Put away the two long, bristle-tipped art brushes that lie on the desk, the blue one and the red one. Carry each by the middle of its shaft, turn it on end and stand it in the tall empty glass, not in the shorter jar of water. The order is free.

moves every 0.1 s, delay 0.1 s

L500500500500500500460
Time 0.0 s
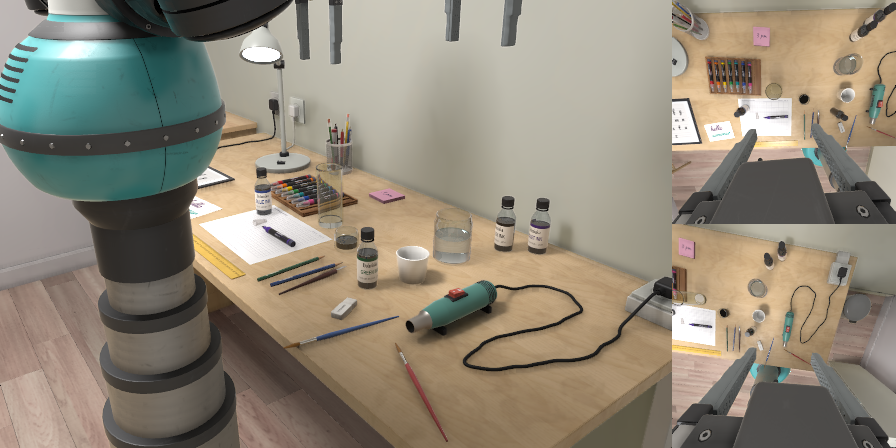C523 R549519454500600500565500424080e548469387 L495533528501600500564500423080e431484506

R500500496 L501502497500500500460
R501500491 L502504491500500500460
R502500485 L504508483500499501460
R502500480 L506512476499498501467
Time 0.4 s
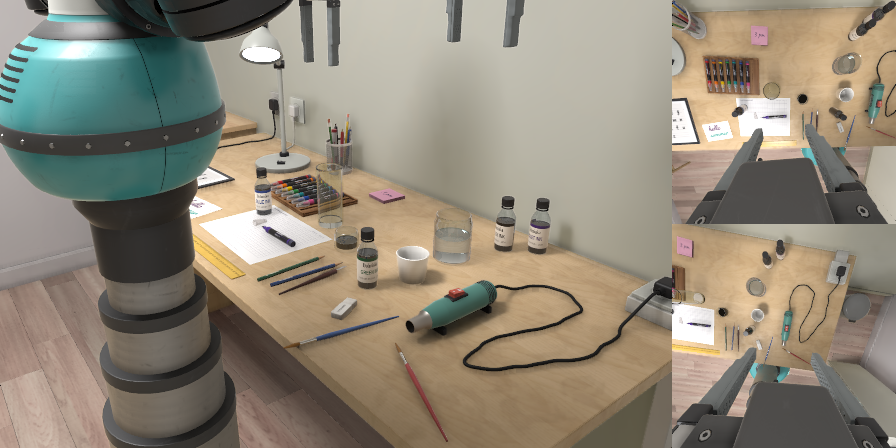C523 R550519450500600500565500424080e549469383 L496535524500600500564500423052e431485506

R502500477 L508516468498496502500
R502500476 L509518461496492504500
R502500475 L511520455495490505500
R503500476 L512521452494488506500
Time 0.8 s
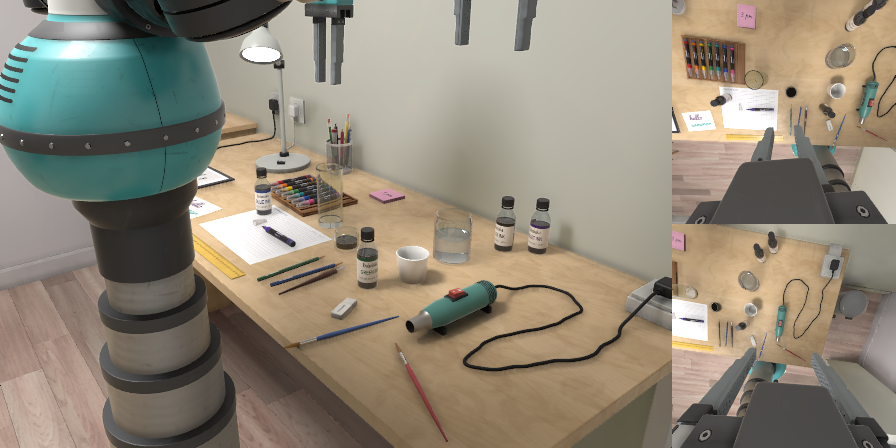C523 R551519440500600500565500424080e551470373 L500543508495600495572500430028e436488506

R503500476 L512521451493487506500e521507496
R502500476 L512521451493487505500e522506495
R502500477e500501477 L513521450493487505500
R502500478 L513521450492487505500
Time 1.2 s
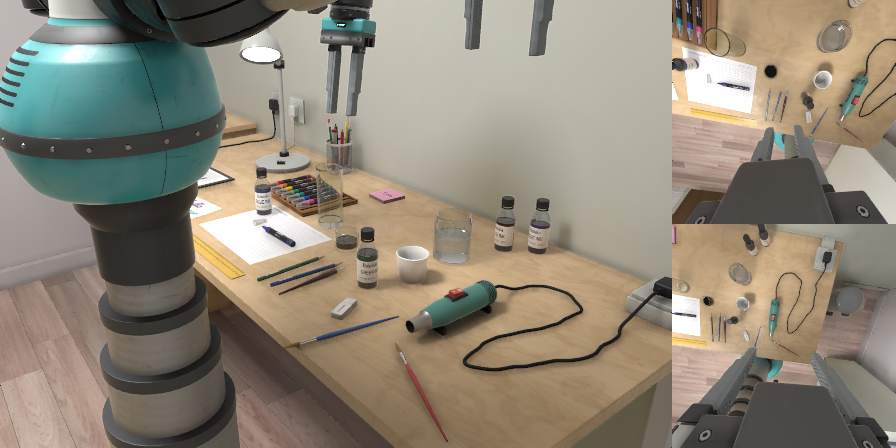C523 R552519430500600501565500424080e551472363 L506552486489598484584500446028e445491504

R502500483 L513521450492487504500
R501501488 L512522450492487504500
R501500494 L512521451492487503500
R500500498 L512522451491487503500
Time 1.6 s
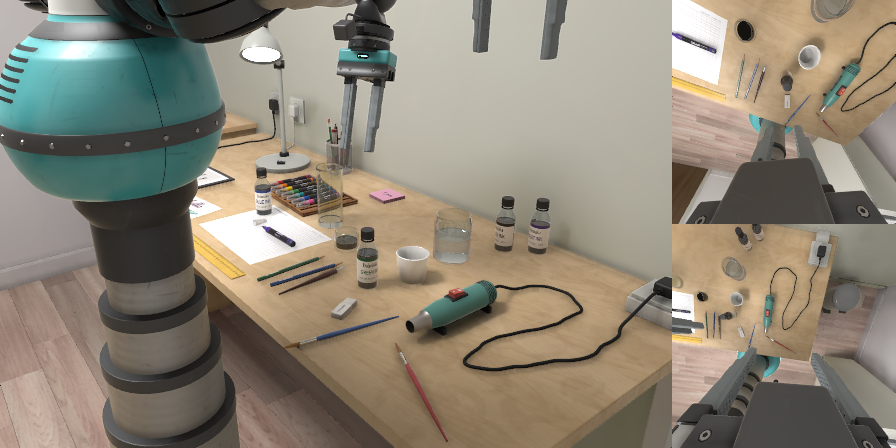C523 R553519424500600500565500424080e551472357 L511561464487595470593500463028e454498501

L512522451491487502500
L513523451491487502500
L513524452491487502500
L512525453492486501500
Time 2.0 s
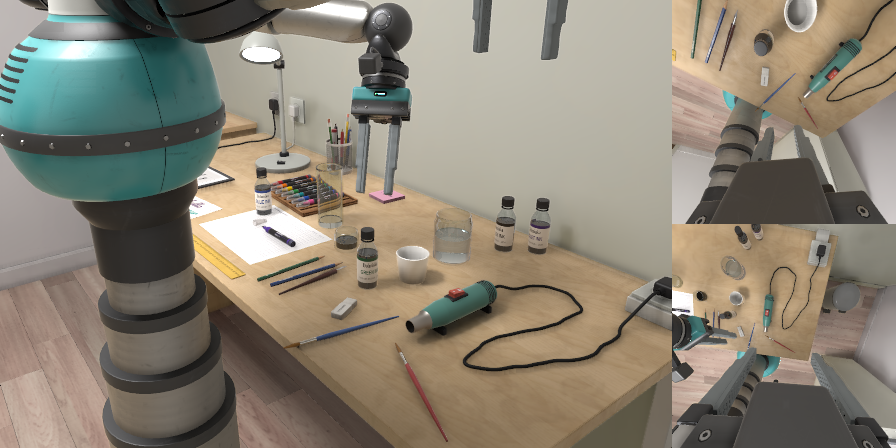C523 R553519424500600500565500424080e551472357 L517572443491589455598500481028e461508496

L512526453492487501500
L511527453491487500500e510524485
L511530456491487500500
R500500500 L511532458491487499500
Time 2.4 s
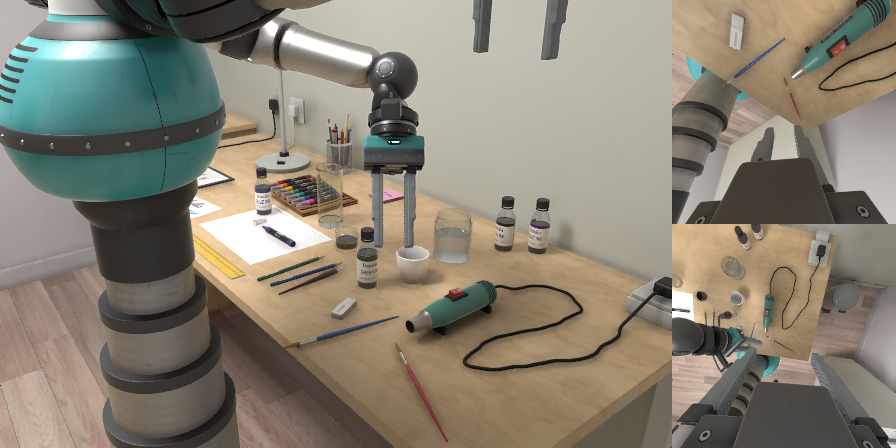C523 R553519424500600500565500424080e551472357 L522584423500582443600501501028e465519489

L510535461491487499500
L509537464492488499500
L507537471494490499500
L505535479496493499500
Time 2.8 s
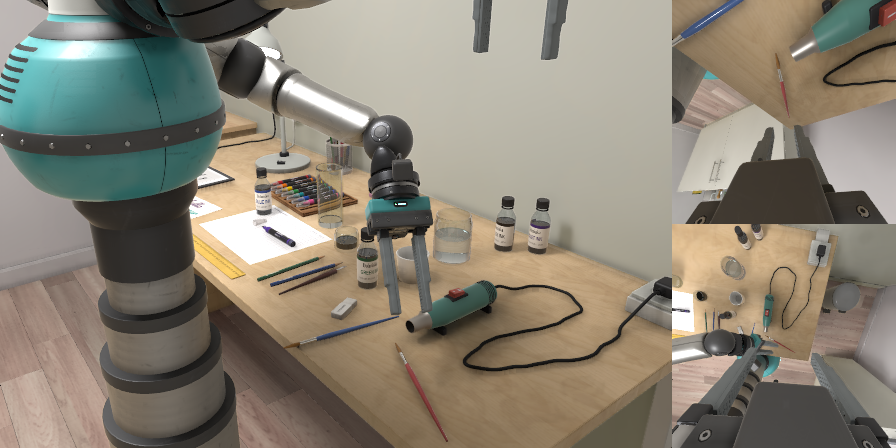C523 R553519424500600500565500424080e551472357 L526599408511575435598501518028e465533480

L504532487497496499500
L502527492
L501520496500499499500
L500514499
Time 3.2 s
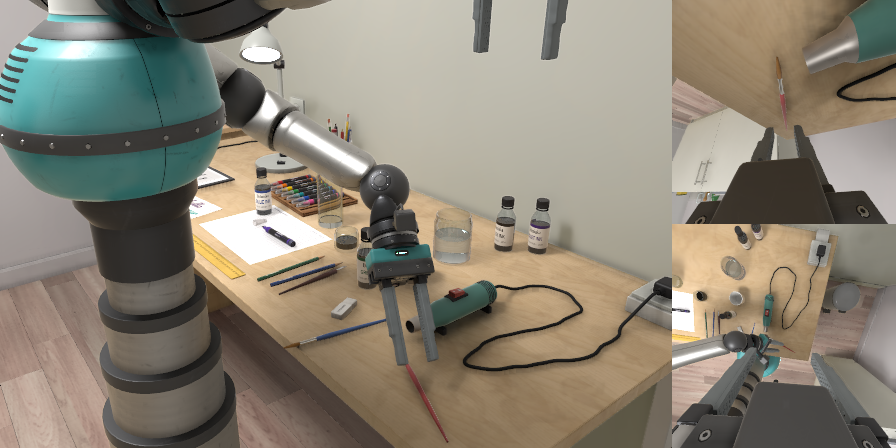C523 R553519424500600500565500424080e551472357 L528611403515573433598500522028e464540473

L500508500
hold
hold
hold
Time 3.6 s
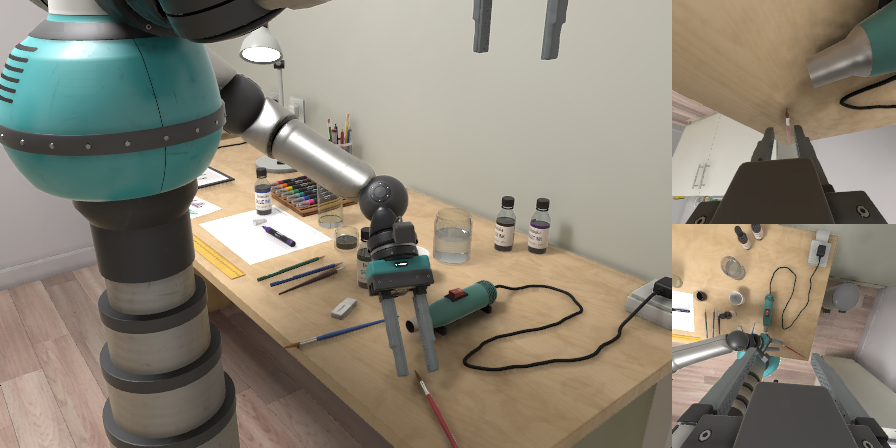C523 R553519424500600500565500424080e551472357 L528613403515573434598500522028e464541472

L500500500
L500500498e503497500
L502500494
L504500489
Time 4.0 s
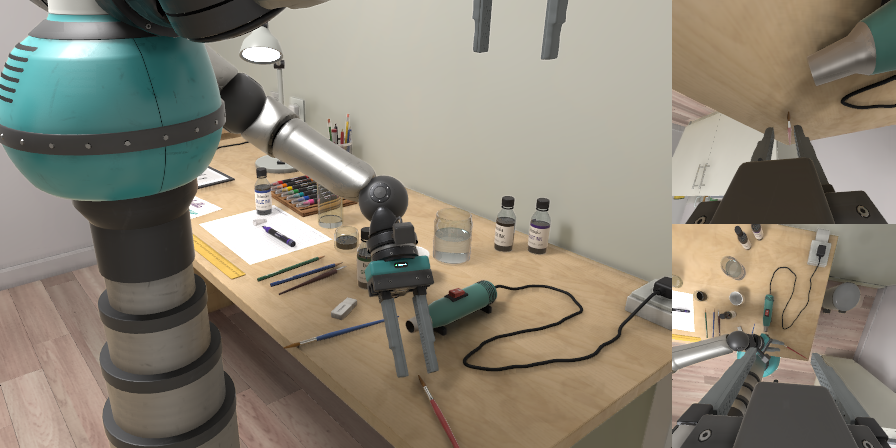C523 R553519424500600500565500424080e551472357 L528613402515573434597500522028e465541472

L505501482500501500500
L507501477
L508500474
L508500474
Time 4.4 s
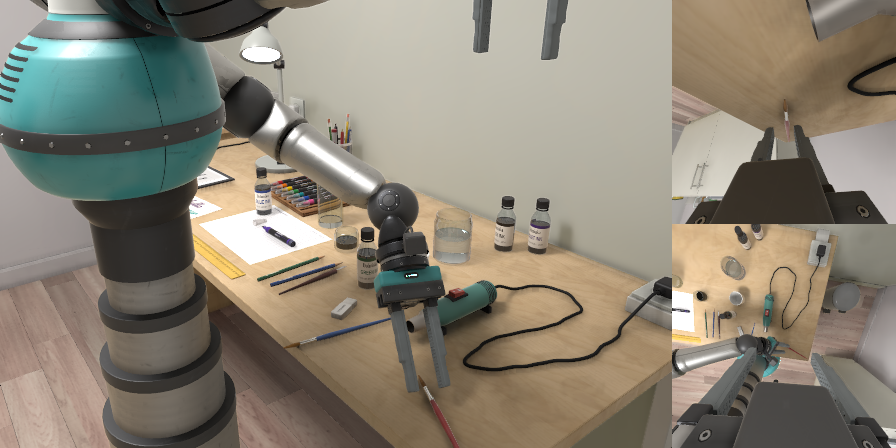C523 R553519424500600500565500424080e551472357 L531613393514573433598500521028e469542465

L507500477
L506500482
L504500488
L503501492
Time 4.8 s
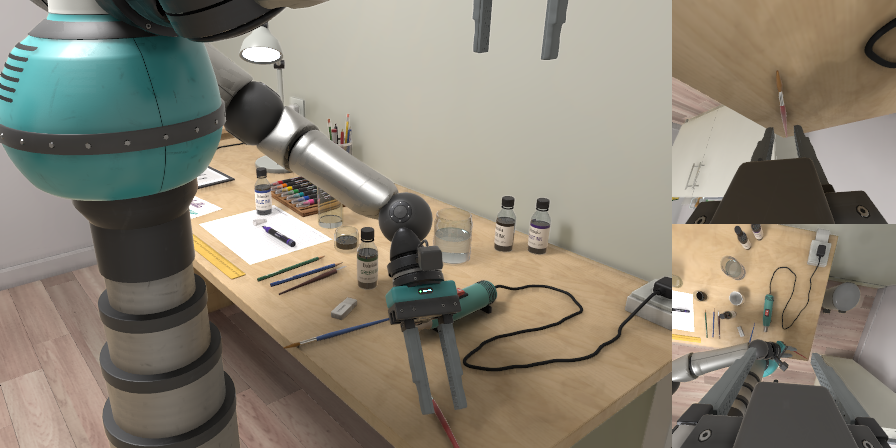C523 R553519424500600500565500424080e551472357 L533613385514573434598500521028e473542458

hold
hold
hold
hold
L500502501500501500500
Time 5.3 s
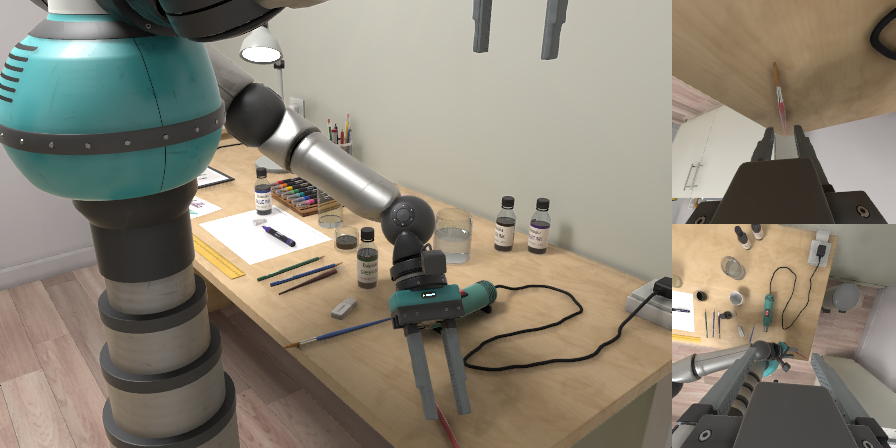C523 R553519424500600500565500424080e551472357 L534614384515573434598500521028e473542457

L500504501
L499505500
L499504500
L500504502
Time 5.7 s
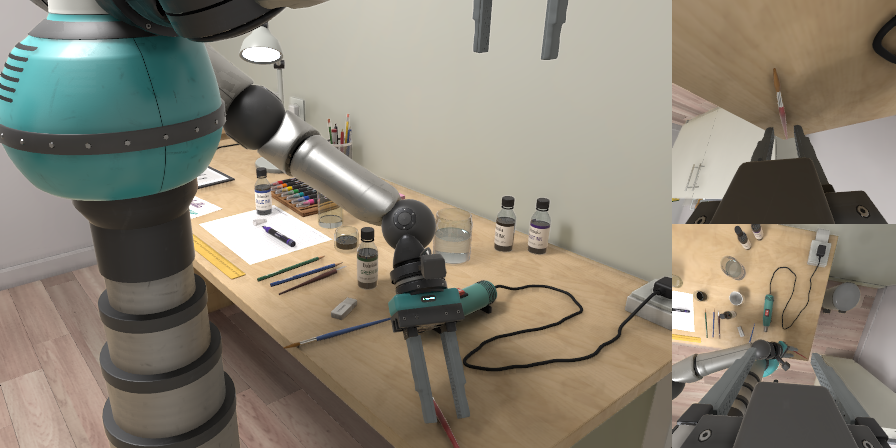C523 R553519424500600500565500424080e551472357 L534615384514573433598500520028e473543456

L500505502
L500505501
L500505500
L500505500
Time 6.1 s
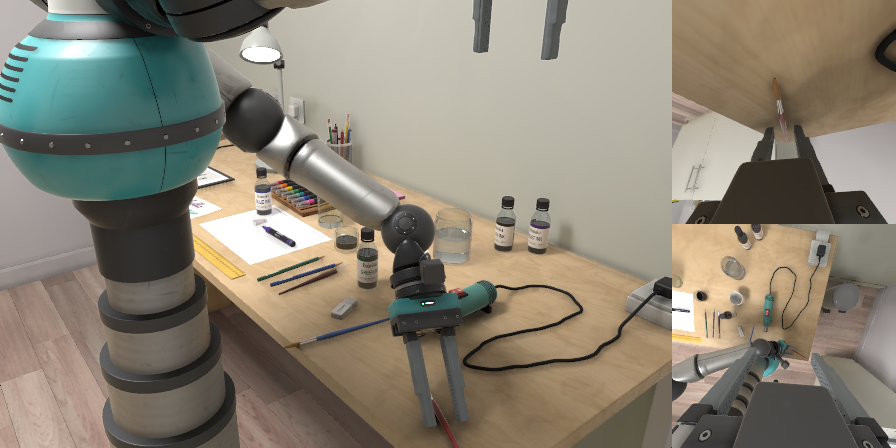C523 R553519424500600500565500424080e551472357 L534617385514573433598500521028e472544455

L500504500
L500500500
hold
hold
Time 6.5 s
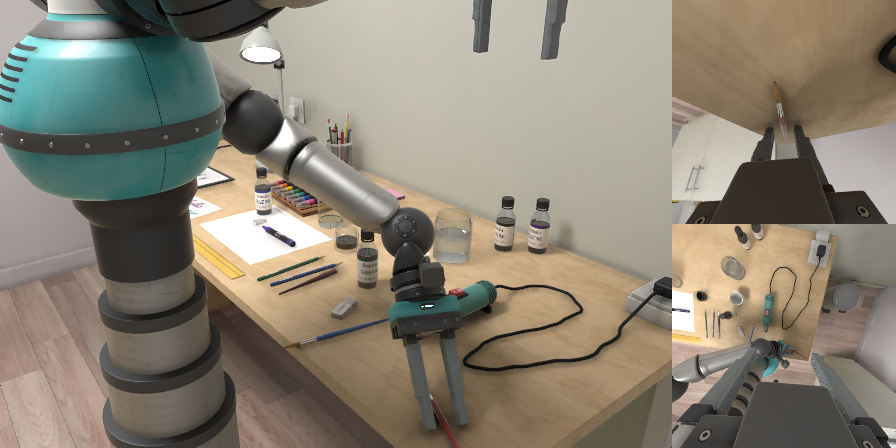C523 R553519424500600500565500424080e551472357 L534618385514573433598500521028e472544455

hold
hold
hold
L500500500500500500472
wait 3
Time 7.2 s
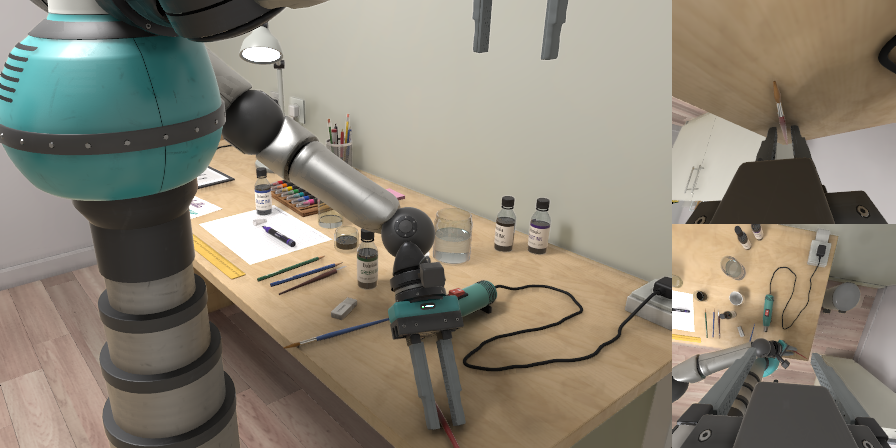C523 R553519424500600500565500424080e551472357 L534618385514573433598500521011e472544455

hold
hold
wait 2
L500493501
L500486502
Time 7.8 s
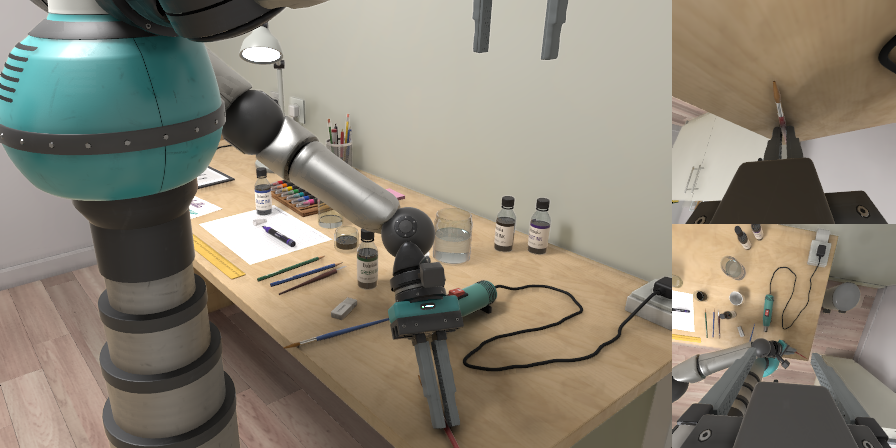C523 R553519424500600500565500424080e551472357 L534618385514573433598500521006e472544455

L499478506501501500500
L498471509502502501500
L497465517504504501500
L496461525507506501500
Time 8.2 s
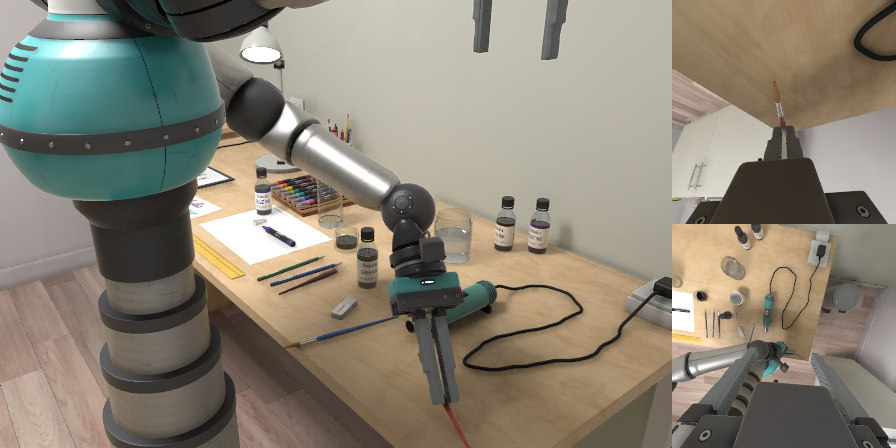C523 R553519424500600500565500424080e551472357 L533607388512575435598500519006e474537465

L495461533509508501500e508466529
L493464539510510502500
L491468543511511502500
L491470545512511501500
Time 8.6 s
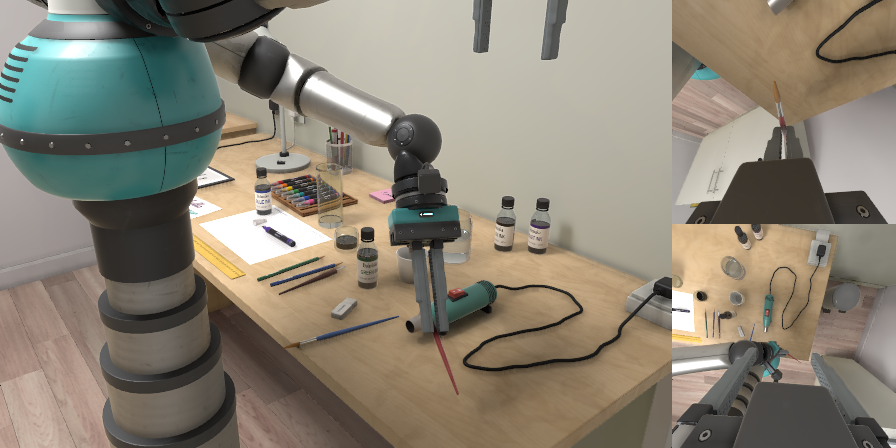C523 R553519424500600500565500424080e551472357 L530591403504584445600500506006e475523477

L491473548512511500500
L491475550512511500500
L491478551512511499500e493470519
L491480551513511499500
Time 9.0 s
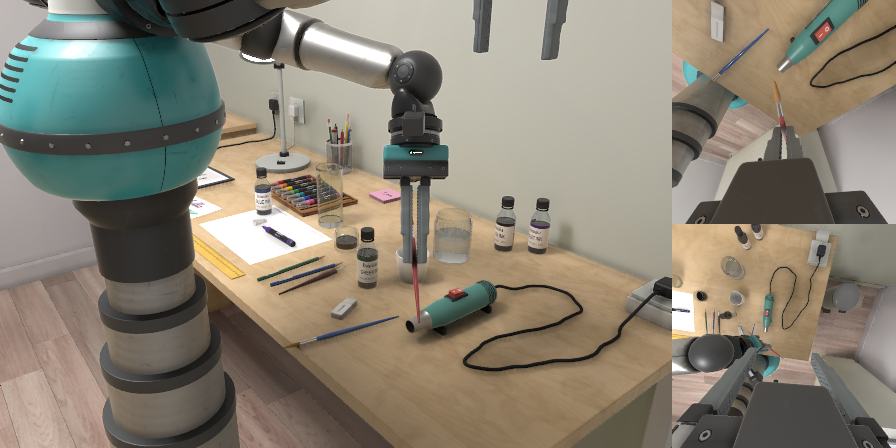C523 R553519424500600500565500424080e551472357 L526579424496592461600500490006e473510486

L490481552513510498500
L489483553513510498500
L489484554512511497500
L490485554512511497500
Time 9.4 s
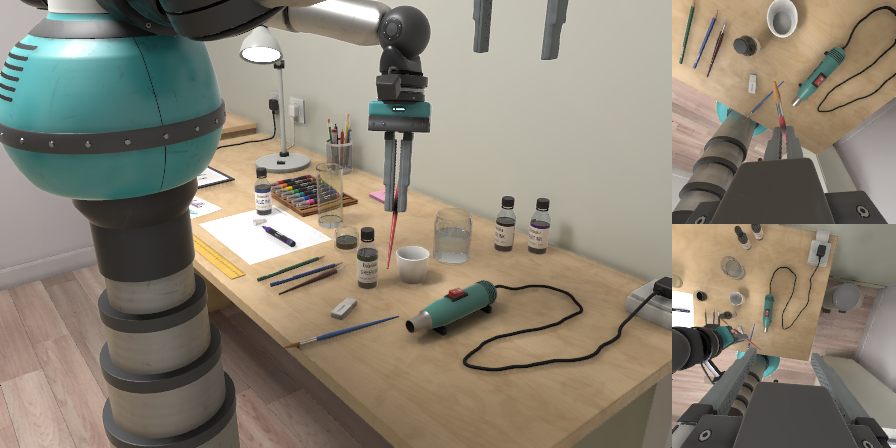C523 R553519424500600500565500424080e551472357 L521571447495598480597500475006e466500494

L490486554512511496500e479481515
L490487554512511495500e476481515
L490488554512511495500
L490489554512511495500
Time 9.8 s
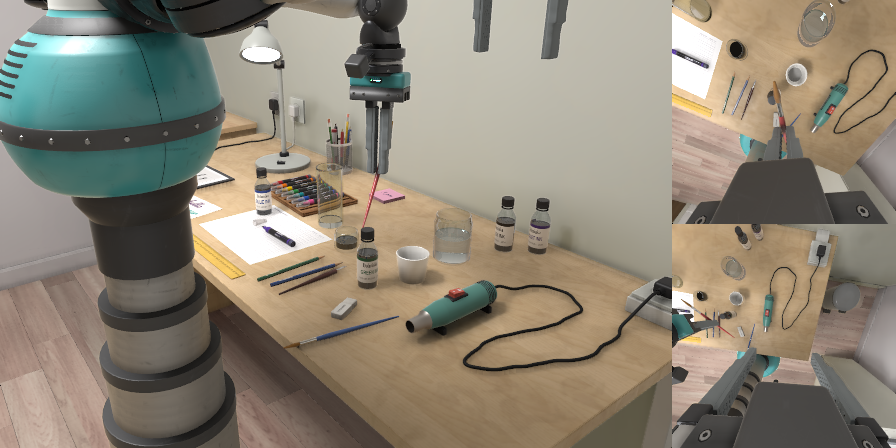C523 R553519424500600500565500424080e552472357 L516565470500600498591499459006e455493501

L490490555512511494500
L490491555511511494500
L490493555511511493500
L490494554511511492500e463497508
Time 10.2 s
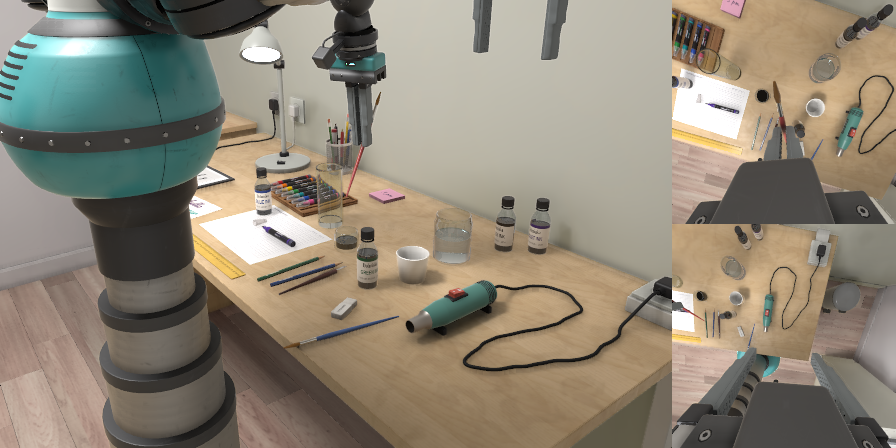C523 R553519424500600500565500424080e551472357 L512561494510598515583500444006e440491506

L490495554510511492500e463497506
L490496554510510492500e463501504
L491497554509510492500e465503502
L491500552508510492500e468506501
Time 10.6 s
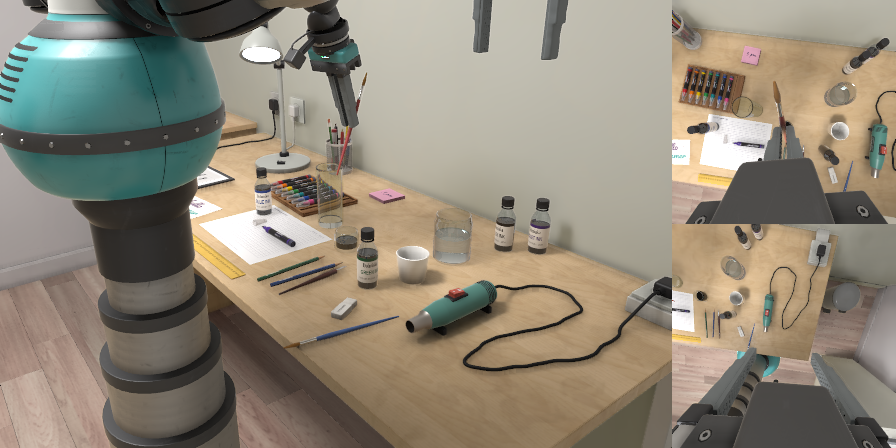C523 R553519424500600500565500424080e551472357 L507559518525593527573500432006e424491507

L492501547507508493500e475505498
L492503540505506494500e482504499
L494504532503504496500
L495503525502502498500
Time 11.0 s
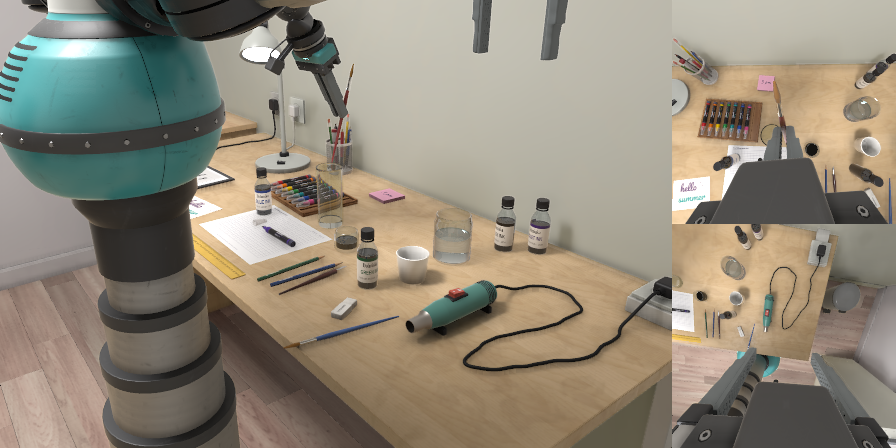C523 R553519424500600500565500424080e551472357 L504559537537588531565499424006e416493507

L497503517
L498503511
L500501505
L500500502
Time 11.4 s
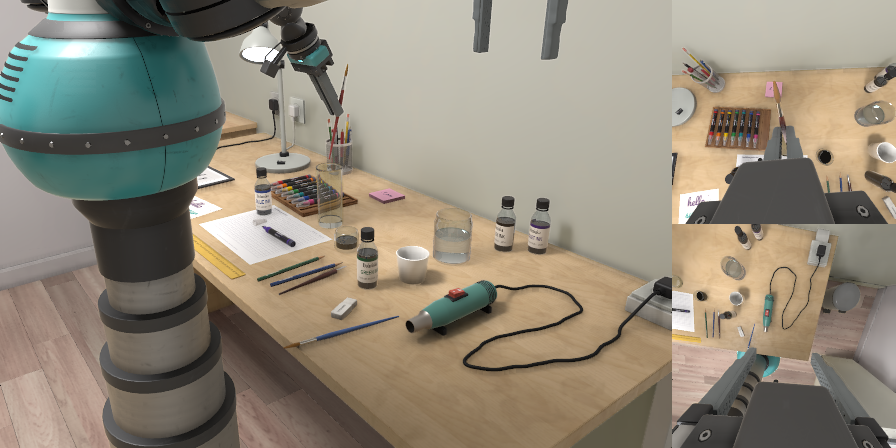C523 R553519424500600500565500424080e551472357 L502561544538587532564500423006e416494507

hold
hold
L500506498
L499514497
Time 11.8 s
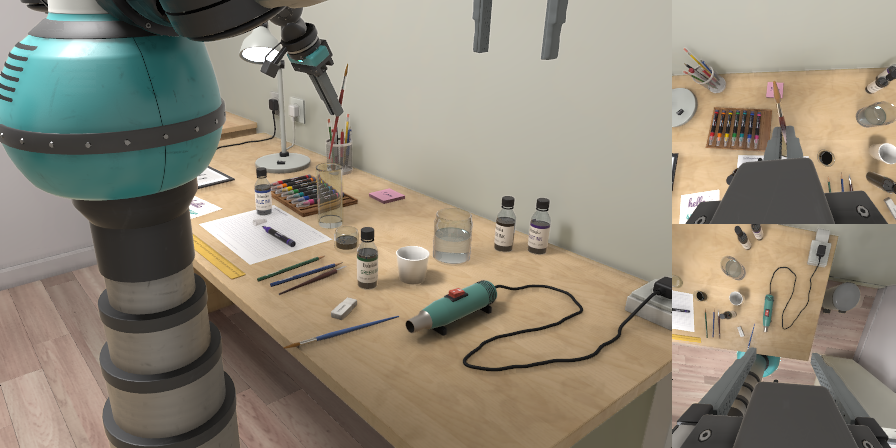C523 R553519424500600500565500424080e551472357 L503561544538587532564500423006e416494507

L498522497
L497528496
L496532495
L495533495
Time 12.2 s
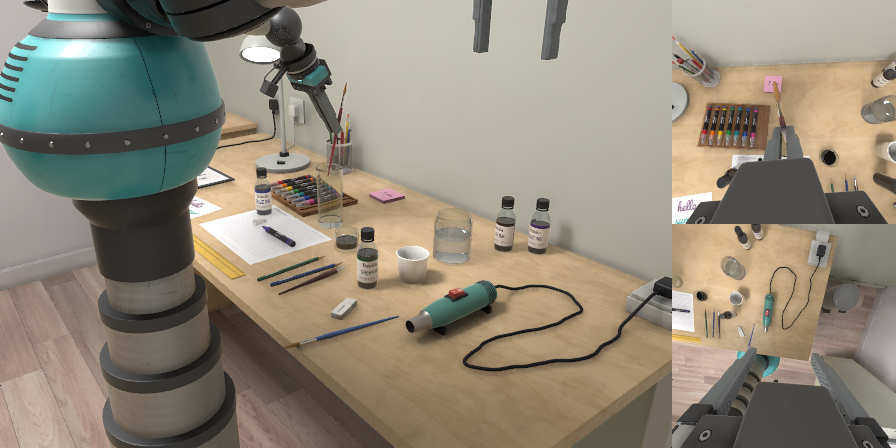C523 R553519424500600500565500424080e551472357 L501573542538587532564500423006e417498507

L495530496
L496525497e505506500
L497520498e505504500
L499516499
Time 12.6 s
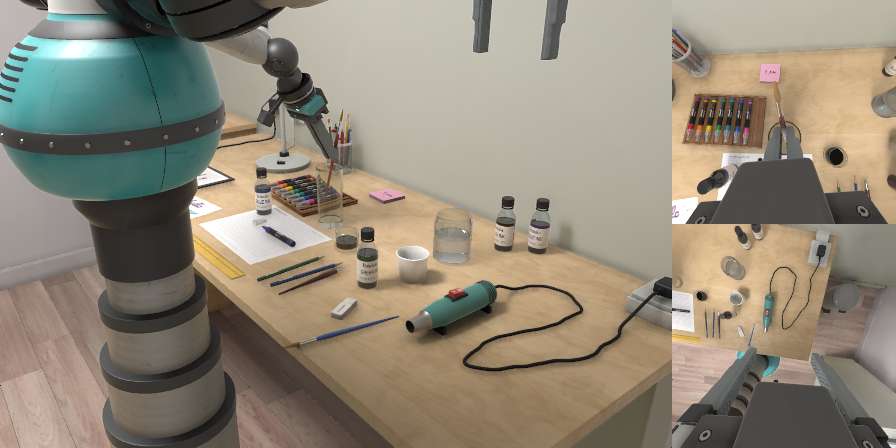C523 R553519424500600500565500424080e551472357 L500584541538587532564500423006e418502506

L499514499
L500511500
L500509500
L500506500500500500510
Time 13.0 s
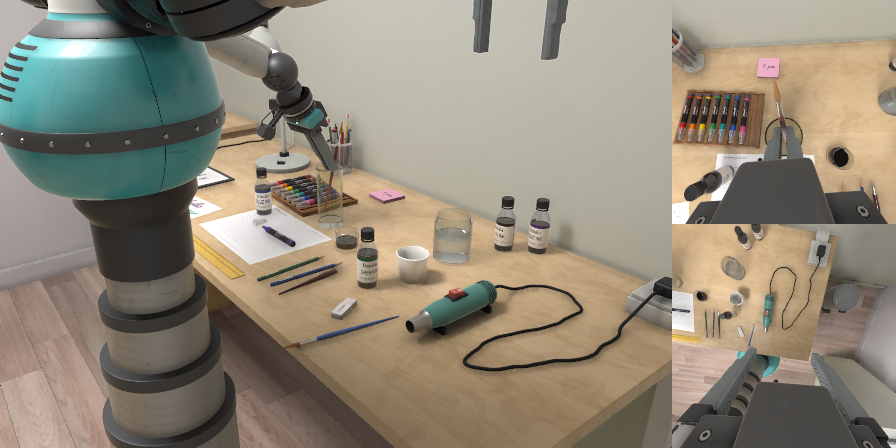C523 R553519424500600500565500424080e551472357 L500589541538587532564500423006e420504506

L500503500500500500506
hold
hold
hold
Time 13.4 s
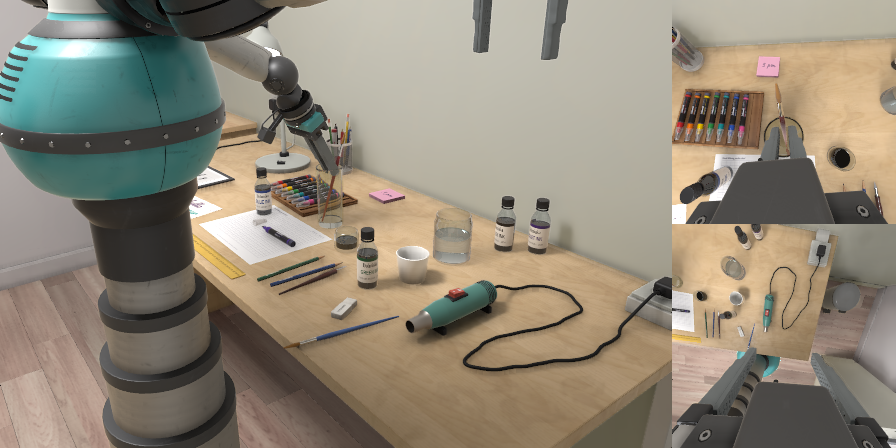C523 R553519424500600500565500424080e551472357 L500590541538587532564500423012e420504506

hold
L498494498
L495487496
L493478495
L491471492
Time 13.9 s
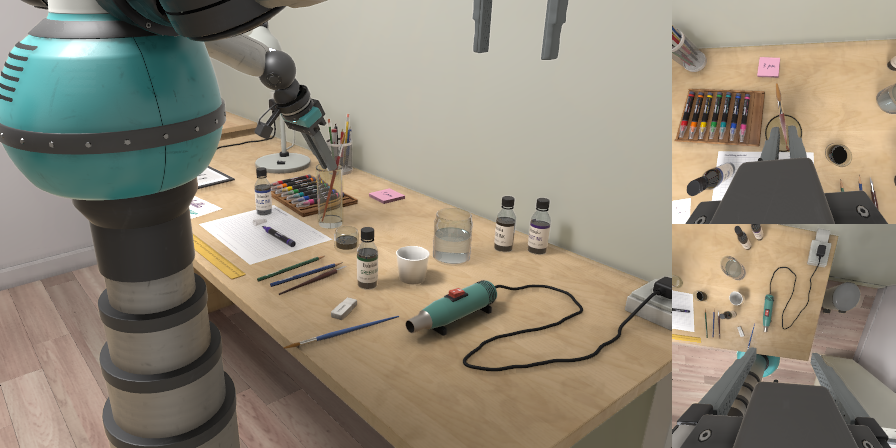C523 R553519424500600500565500424080e551472357 L498585539538587532564500423012e416502506

L490465484500501501500
L490463476500503501500
L494471471498509503500
L497482469496515505516
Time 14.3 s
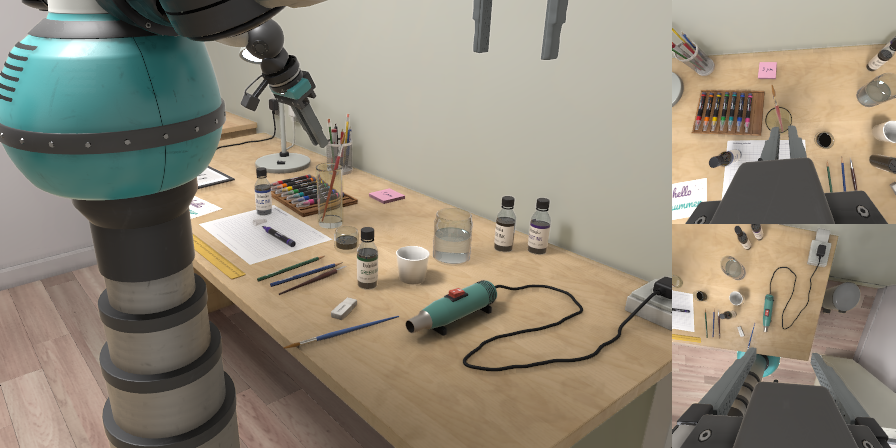C523 R553519424500600500565500424080e551472357 L494571530538588529559501419012e407497505

L500491472496518506500
L500495477497518506500
L501497479497518506500
L501499480497518506500e507495502
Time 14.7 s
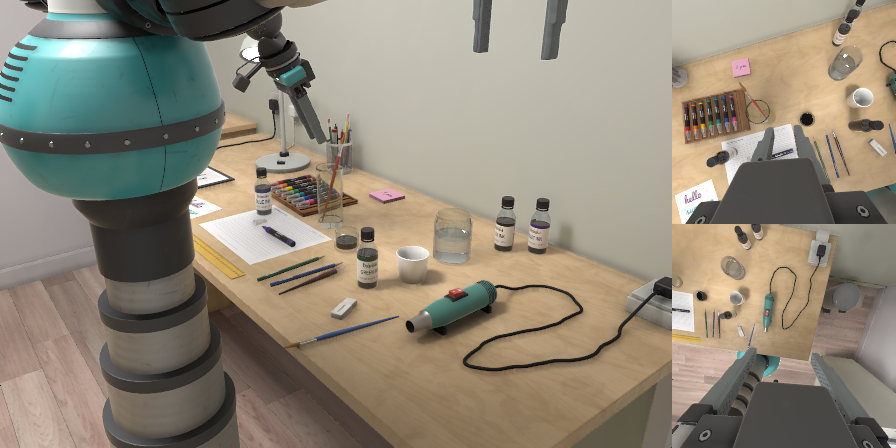C523 R553519424500600500565500424080e551472357 L494568519536592514536501407028e407495505

L502499481498518506500e509493503
L502499481498518506500
L501500480499518507500
L501500481499518507500
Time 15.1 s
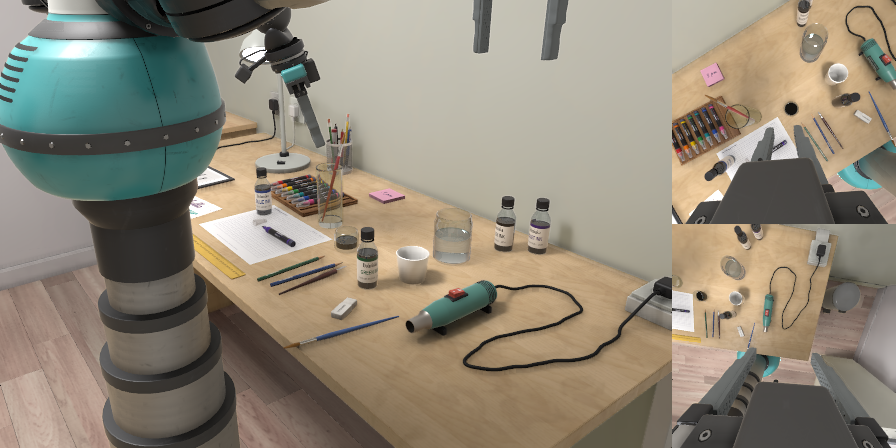C523 R553519424500600500565500424080e551472357 L494567510529596503509501400028e412493506

L501501481499518506500
L502501481500518506500
L501501480501518506500
L502501480501518507500
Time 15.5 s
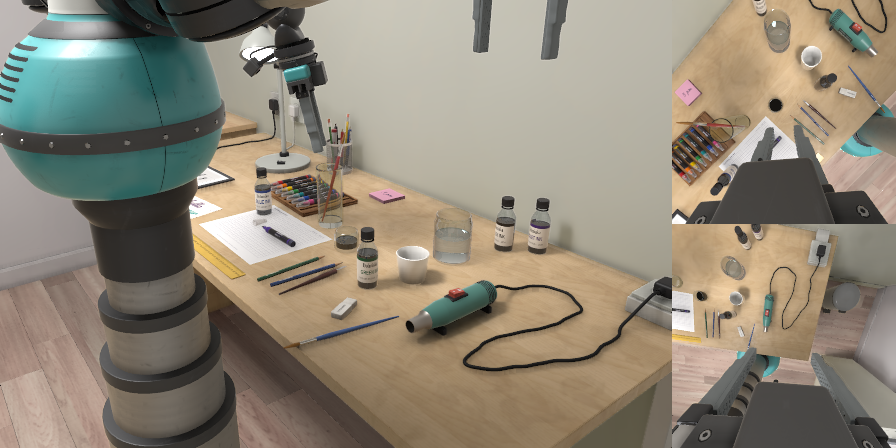C523 R553519424500600500565500424080e551472357 L495568502520598497482500402028e417492507

L502502481502518507500
L502502482502517506500
L501502481502517506500
L501502481502518506500
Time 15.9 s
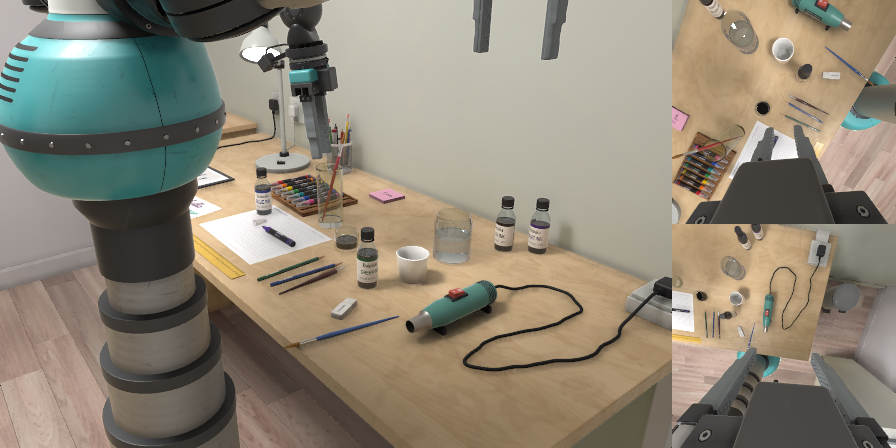C523 R553519424500600500565500424080e551472357 L496568494509599496457500410028e426492507

L502503481503518505500e522496498
L502503481504518505500
L502503481504518505500
L502503481504518505500
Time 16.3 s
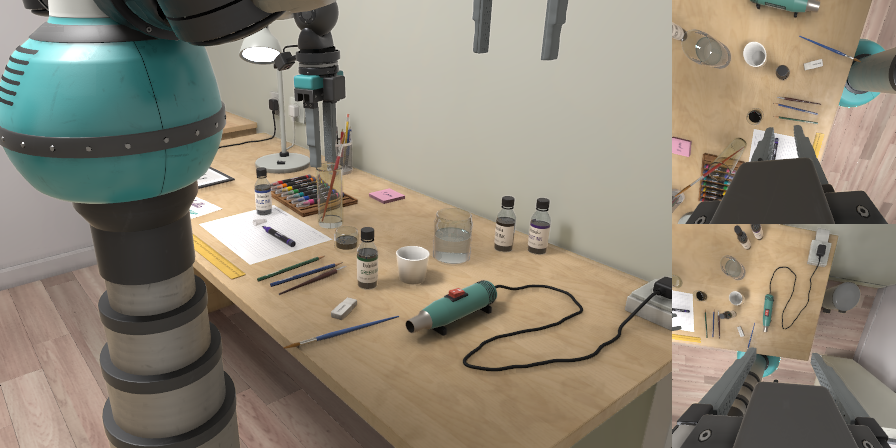C523 R553519424500600500565500424080e551472357 L497570485501600500434500425028e435491506

L502504481504518504500
L502504481504518504500
L502504481505517504500
L503504480506517503500
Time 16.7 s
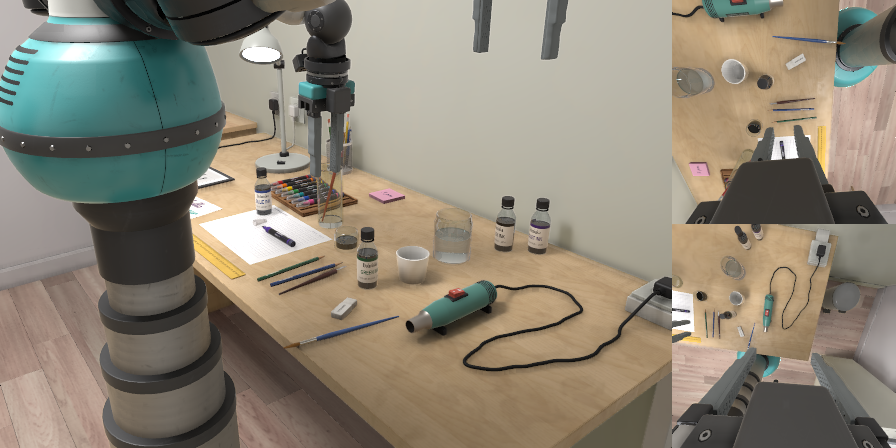C523 R553519424500600500565500424080e551472357 L498572477495600507416500445028e445491504

L502505481506518503500
L502505481505518503500
L503505481505518502500
L503505481506518501500e523498489
